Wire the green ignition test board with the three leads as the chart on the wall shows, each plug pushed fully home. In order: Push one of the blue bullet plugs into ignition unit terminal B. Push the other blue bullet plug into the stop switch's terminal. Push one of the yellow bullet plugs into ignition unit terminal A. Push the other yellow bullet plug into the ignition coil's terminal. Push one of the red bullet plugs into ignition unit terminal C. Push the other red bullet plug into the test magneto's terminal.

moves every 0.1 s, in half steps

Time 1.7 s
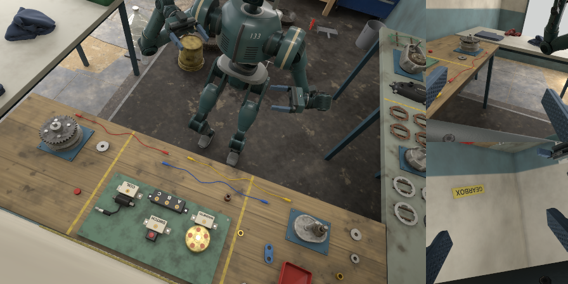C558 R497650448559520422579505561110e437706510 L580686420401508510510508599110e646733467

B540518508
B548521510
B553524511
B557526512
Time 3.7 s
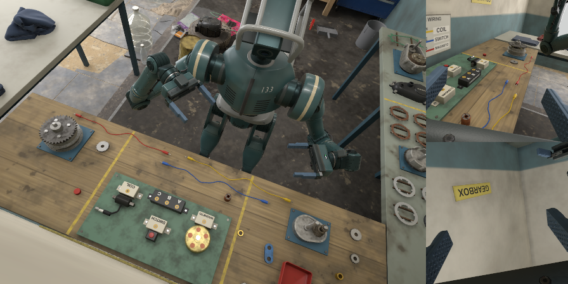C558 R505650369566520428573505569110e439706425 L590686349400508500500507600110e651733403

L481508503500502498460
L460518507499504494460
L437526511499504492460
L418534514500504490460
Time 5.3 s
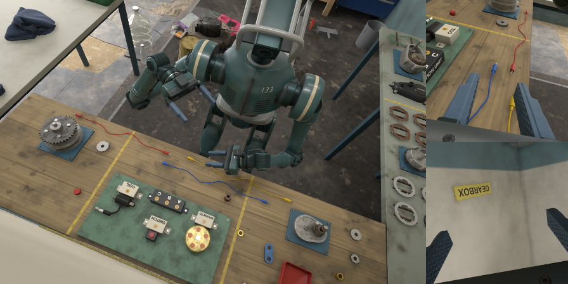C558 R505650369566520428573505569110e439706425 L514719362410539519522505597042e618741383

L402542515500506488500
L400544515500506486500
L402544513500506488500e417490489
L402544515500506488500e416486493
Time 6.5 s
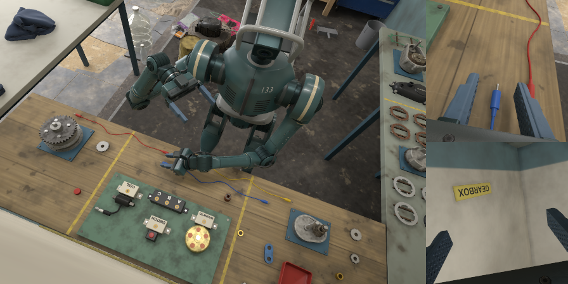C558 R505650369566520428573505569110e439706425 L470745370423557528534500594042e582733376

L500502500
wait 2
L500506502500500500484
L499514504
L501530506
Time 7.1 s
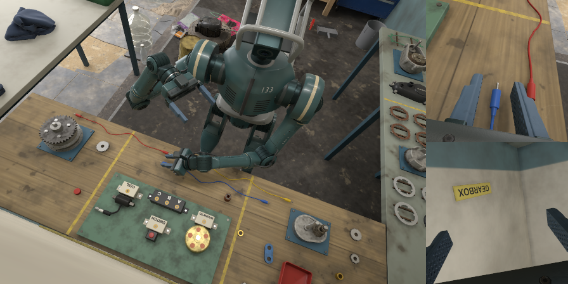C558 R505650369566520428573505569110e439706425 L470747371423557528534500594029e582733376

L501542506
L501540506
L499532504
L500522500
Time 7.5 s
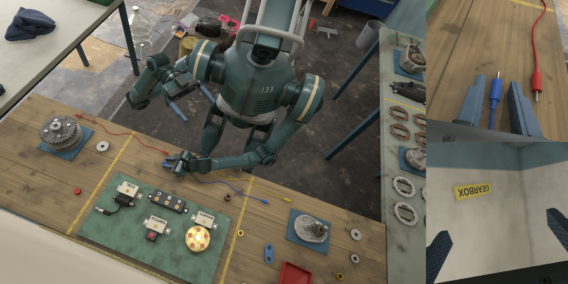C558 R505650369566520428573505569110e439706425 L470755372423557528534500594026e584734378

L500512500
L500504500
hold
L500500500500500500474
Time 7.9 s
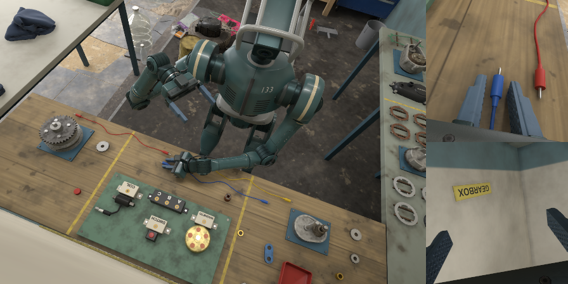C558 R505650369566520428573505569110e439706425 L470757372423557528534500594026e584735378

hold
hold
hold
hold
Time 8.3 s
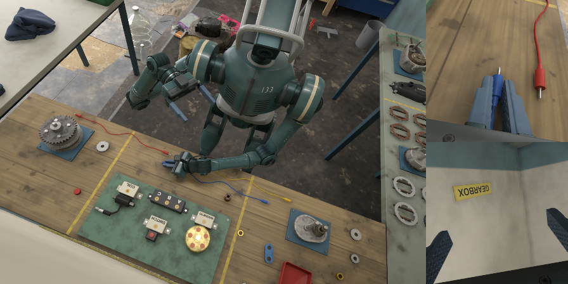C558 R505650369566520428573505569110e439706425 L470757372423557528534500594011e584735378

hold
L500494500498500500500
L500486498494504497500
L501472494489510496500
L503460492483514495500
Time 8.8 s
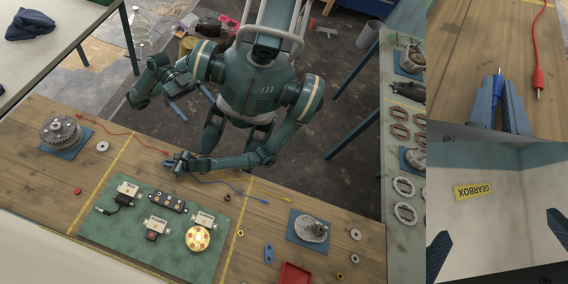C558 R505650369566520428573505569110e439706425 L470753371425560528537504593011e583733376

L504452489477518492500
L505452485475520492500e478468462
L505454481473524491500e476466461
L506460479473524491500
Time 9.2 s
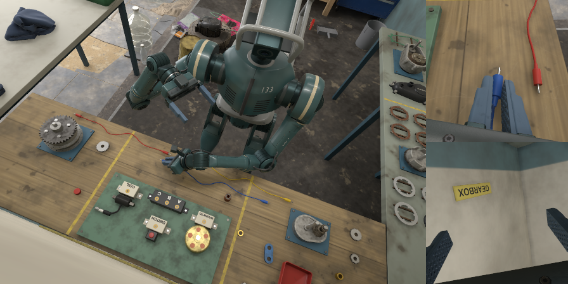C558 R505650369566520428573505569110e439706425 L471744368432568527549516585011e579726367

L506460479471524491500
L506462479471522491500
L506460477471522491500
L506462477473522491500
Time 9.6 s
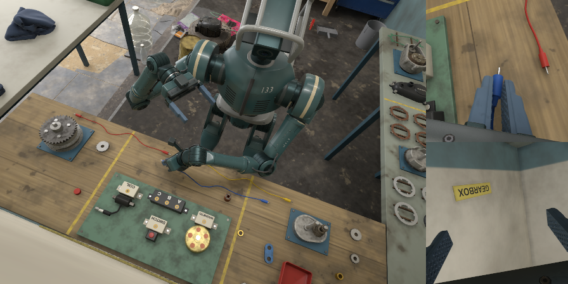C558 R505650369566520428573505569110e439706425 L473734363442579522567530568011e574717358

L504460476473524491500
L505462474471524491500
L505468474471522491500
L505474472473522491500
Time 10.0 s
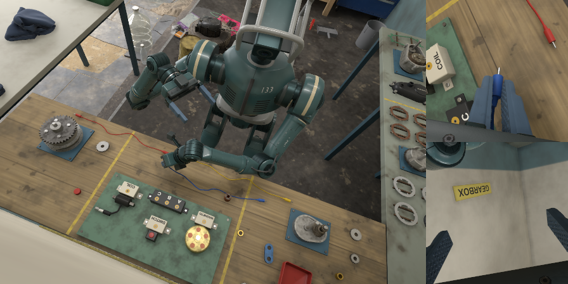C558 R505650369566520428573505569110e439706425 L474726357451586514580538547011e570706352

L506482467473524491500
L507492463471524491500
L507500463471522491500
L507502461471522491500e497478491
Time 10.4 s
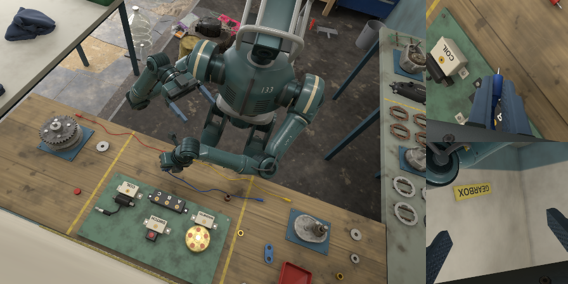C558 R505650369566520428573505569110e439706425 L475723350458591505588539526011e568698348

L505502462471522491500
L505500462471522491500
L505500460471522491500
L505500458473522491500
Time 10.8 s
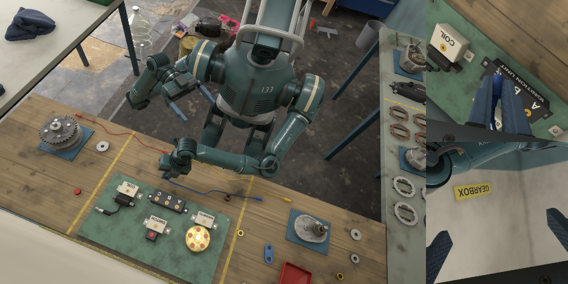C558 R505650369566520428573505569110e439706425 L476724340465593489594535499011e568693346

L505500462473522491500
L505500462471524491500
L505498462471524491500
L505500460473522491500
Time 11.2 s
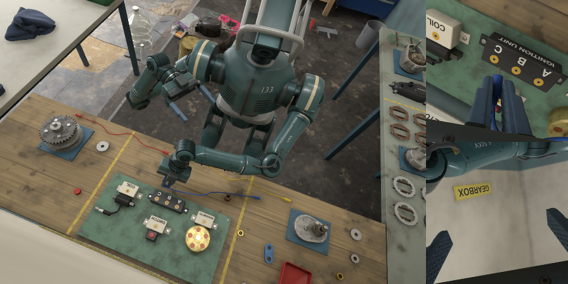C558 R505650369566520428573505569110e439706425 L477723332468592476593526475011e568688344

L504506464473522493500
L503516470471522493500
L502532480471524491500
L500546488473522491500e506520503
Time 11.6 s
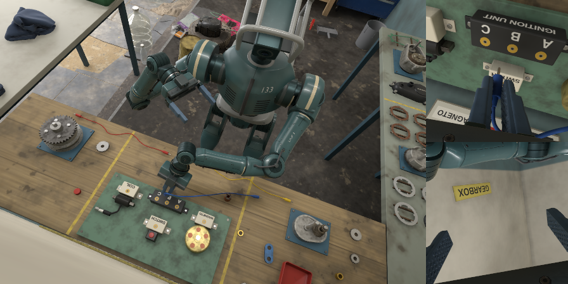C558 R505650369566520428573505569110e439706425 L478726325468588464589515457011e570687343

L499552492477520492500
L499548496481516495500
L500532498489510496500
L500516500494506499500
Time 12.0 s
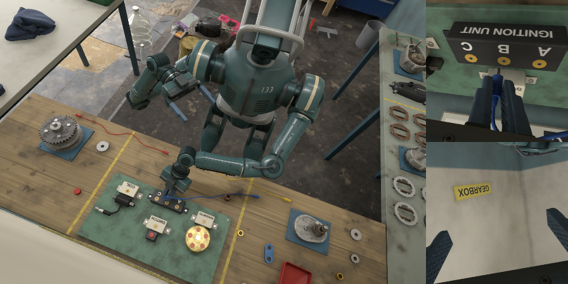C558 R505650369566520428573505569110e439706425 L478737324467582454583502444011e571691344

hold
L500502500
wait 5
L500500502
hold
hold
